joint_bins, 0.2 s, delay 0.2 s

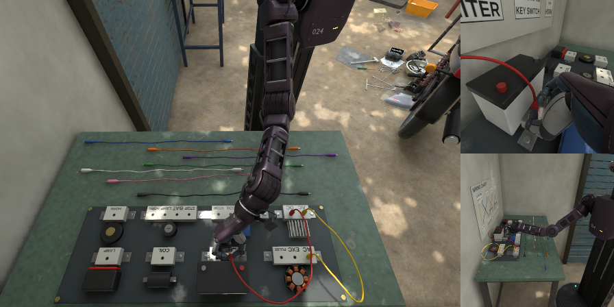R joints 43 8 37 55 -47 -49 87, 613 -481 36, 59 -12 -80, -17 -99 2, 5, tips 15 26 91, 15 48 92, 6 38 53, -8 37 47, -19 35 43. Torso joints 695. Base. Camera 704 -507 636, -54 17 -83, 31 95 0

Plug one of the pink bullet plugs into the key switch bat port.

123 121 129 161 138 110 107 36 127 131 128 128 128 127 128 129 129 128 126 132 128 128 130 128 128 128 128
